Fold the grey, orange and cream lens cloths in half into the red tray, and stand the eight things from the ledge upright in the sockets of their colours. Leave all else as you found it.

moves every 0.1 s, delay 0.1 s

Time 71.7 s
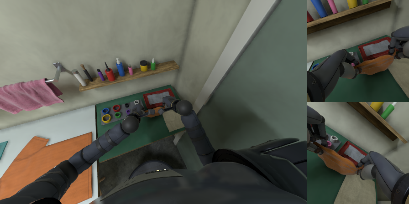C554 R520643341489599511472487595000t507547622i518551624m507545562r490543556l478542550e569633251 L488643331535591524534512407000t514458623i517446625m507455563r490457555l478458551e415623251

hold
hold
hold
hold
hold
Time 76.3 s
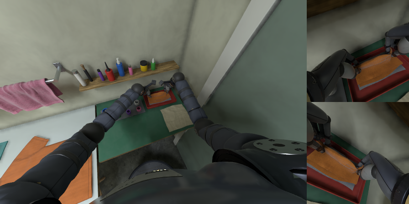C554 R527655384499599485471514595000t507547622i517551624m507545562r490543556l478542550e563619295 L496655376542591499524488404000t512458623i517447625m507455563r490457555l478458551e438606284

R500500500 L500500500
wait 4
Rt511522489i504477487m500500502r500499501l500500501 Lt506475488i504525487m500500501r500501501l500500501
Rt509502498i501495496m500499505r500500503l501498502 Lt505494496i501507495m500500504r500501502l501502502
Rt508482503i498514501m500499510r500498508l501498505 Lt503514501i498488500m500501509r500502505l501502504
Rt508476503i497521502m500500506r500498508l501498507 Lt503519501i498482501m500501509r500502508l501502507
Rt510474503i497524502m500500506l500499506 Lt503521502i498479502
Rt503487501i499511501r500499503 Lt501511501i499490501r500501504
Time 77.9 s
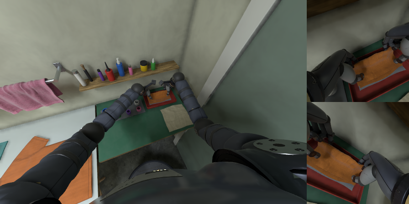C554 R527655385499599486471513595021t515522624i515572626m507544574r490540566l479539559e563618296 L496655376542591499524488404021t515478624i515428626m506457574r490460566l479461559e438606284

R498494510507501502500 L495495509506497502500e495496503
R496491509510501503500 L496491508509496503500e495500500
R496487507513501504500 L496487507511495504500
R498485503512500504500 L497485503511495503500
R500485499509500503500 L499484499508496502500
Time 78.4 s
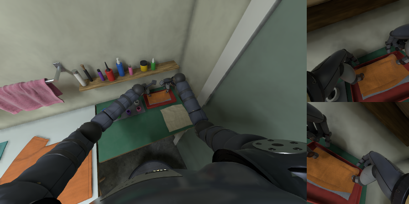C554 R526650390494600503472496596021t515522624i515572626m507544574r490540566l479539559e563620293 L493651381537591515531503405021t515478624i515428626m506457574r490460566l479461560e435605285

R500486497507501502500 L500486495506497502500
R500487495506501502500 L500487493505497502500
R500488494504500501500 L499488492504498502500
R501490493503500501500 L500490492503499501500
R501494495502500501500 L501495494502499500500
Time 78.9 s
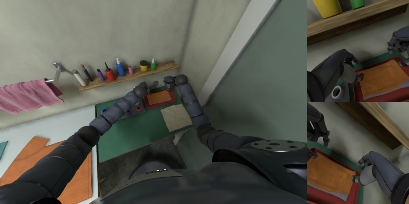C554 R526643388491599514472484595021t515522624i515572626m507544574r490540566l479539559e565623288 L493643379533590527535514407021t515478624i515428626m506457574r490460566l479461560e433608282

L501498497
hold
hold
hold
Re493502498
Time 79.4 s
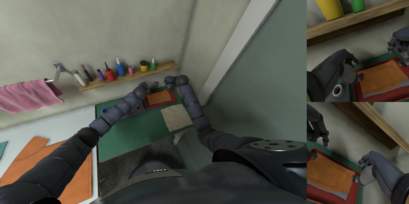C554 R526642387490598515473483595021t515522624i515572626m507544574r490540566l479539559e566623287 L493642377533590528536515408021t515478624i515428626m506457574r490460566l479461560e432609280

Re482505496
Re475506494
Re474504495
hold
hold
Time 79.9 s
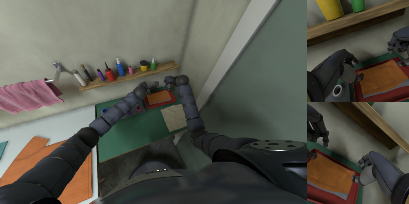C554 R526642387490598515473483595021t515522624i515572626m507544574r490540566l479539559e557625285 L493642378533590528536515408021t515478624i515428626m506457574r490460566l479461560e432609280

hold
hold
hold
R501499494500500499500t500497500i500502500e507502497 L502500494500501500500t500503500i500498500
R503499487499500499500t500489500i500511500e518502494 L505500487499501499500t500511500i500489500
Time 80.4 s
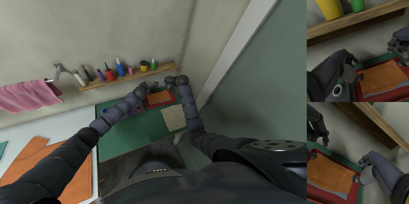C554 R526642387490598515473483595021t515522624i515572626m507544574r490540566l479539559e556625285 L493642377533590528536515408021t515478624i515428626m506457574r490460566l479461560e432609280

R507500479498499499500t500486500i500514500e529502490 L509500479499502498500t500514500i500486500
R509500473497499498500e528503487 L512500474498502498500
R510500470497499498500t500494500 L513500471498502498500e494508490
R511499470497499498500 L513500471498502497500
R512500471497499497500 L513500471497502497500
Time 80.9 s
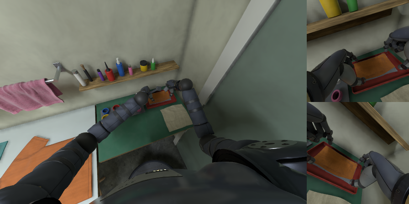C554 R530642375493599511471487595042t515508624i515586626m507544574r490540566l479539559e567627279 L499642365537590524533512406042t515492624i515414626m506457575r490460566l479461560e429612276

R513500472497499498500 L514501470497503497500
R515501472497499498500 L516501471498503497500
R516503472496499499500 L518504472497502498500e503507491
R517506473496500499500 L521506474497502499500e506506493
R519509475496500499500 L522509475497502499500
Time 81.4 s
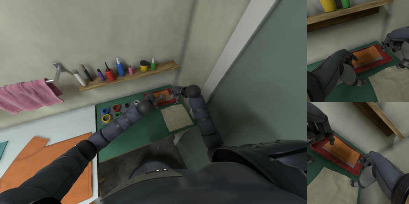C554 R538643359496600506469493595043t515507624i515586626m507544574r490540566l479539559e575629268 L507643349542589518530506405042t515493624i515414626m506457575r490460566l479461560e429617270

R519511475497500499500 L523511476497503498500
R519513476497500499500 L522512477497503498500
R517515477497500499500 L519514478498502499500
R514516479497500499500 L516516479
R512520481 L514519481499501500500e506507490
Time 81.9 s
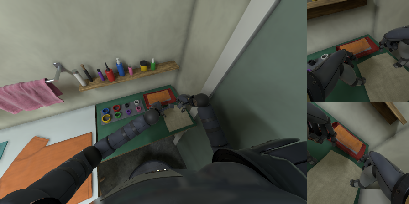C554 R547650346498600500469499595043t515507624i515586626m507544574r490540566l479539559e583629255 L518650337545588513526501403042t515493624i515414626m506456575r490460566l479461560e435622265

R510522484 L511522484e505506491
R507520487 L508520488e504505491
R505515491 L505515492e503504492
R503509495 L503508495e502502496
hold
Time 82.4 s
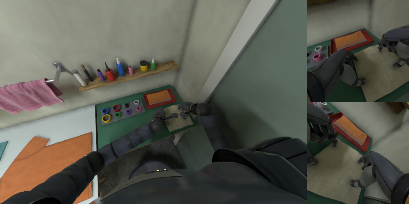C554 R552659339498600499469500595043t515507624i515586626m507544574r490540566l479539559e585628244 L523659330545589512525500403042t515493624i515414626m506456575r490460566l479461560e437625260

hold
hold
L500500500
R500502500 L500501501
L501502501
R500502500 L501503500
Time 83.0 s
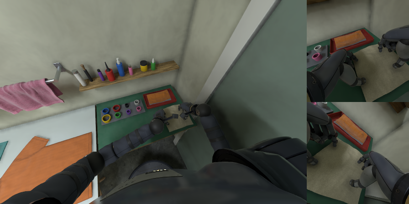C554 R552660339499600499469500595043t515507624i515586626m507544574r490540566l479539559e585628243 L523660330545589512525500403042t515493624i515414626m506456575r490460566l479461560e438625259

R499502500 L502503500
hold
R500502500i500501500 L501503500
R500503500
L501503500
R500503500
Ri500501500 Lt501501501
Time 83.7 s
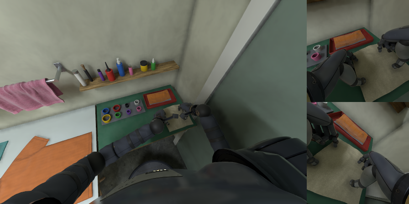C554 R552661339499600500469500595043t515507624i515586625m507544574r490540566l479539559e585628243 L524661330545588512525500403042t515492624i515414626m506456575r490460566l479461560e438625260

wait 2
L502504500
Ri501502500 Lt501499500i500503500m500500499
Lt501494500i500507500m501500497r500500498l500500498
Lt501489499i500511499r500500497l501500497
L501504500m500500497
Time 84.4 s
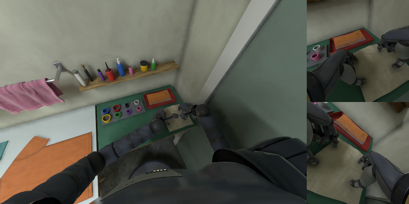C554 R552661339499600500469500595043t515507624i515586625m507544574r490540566l479539559e585628243 L524660331545588511525500403041t514492625i515417626m506456573r490460566l479461559e439625260

Rt501500500 L500504501501499500500m500500497r500500497l501499497
Lt500505500i500490501m500500503r500500502l500500502
Lt500507500m500500504l500500502
L500503501t499508500i500491500r500500502l500501502
Lt499507500i500493500r499500502l500500502
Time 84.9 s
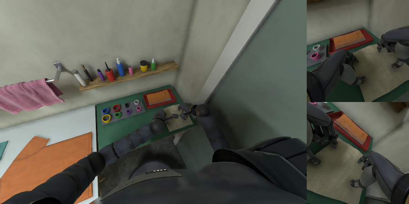C554 R552661339499600499469500595043t515507624i515586625m507544574r490540566l479539559e585628243 L524661330546588512525500403037t516489624i516418626m506457573r491460565l479461558e439625260

Lt498506500i499495500
Rt500505500i500495500 Lt499495500i500504500
L501504499i500504500
Lt499495500
Ri500495500 Li500504500
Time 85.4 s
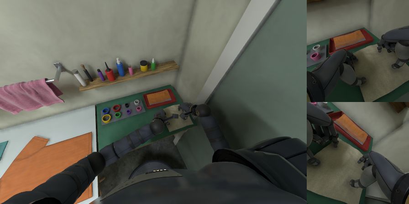C554 R552661339499600500469500595043t515507624i515586625m507544574r490540566l479539559e585628243 L524661330546588512525500403040t516491624i515415626m506456574r490460566l479461560e439625260

Ri500495500 Lt499496500
Rt501500500i500499500 Lt499500500i500504500
Rt501510500i501490500m500500499r500500499l500500499 Li500505500
Rt502520499i502481499m500500497r500500497l500500498
Rt502527497i503474497l501500497
Rt502526495i503476495m500500497r500500497 Li499505500
Rt502524494i502481494m500500497r500500497l501501497 L500504500
